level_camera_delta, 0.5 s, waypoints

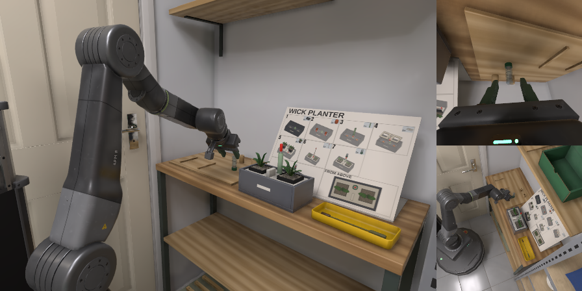R 49 272 963, 31 69 65, -90 0 43, 47. Base. Camera 357, 0 24 97, 100 -1 0

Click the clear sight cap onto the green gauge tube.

R515531529501501500491 B500500500
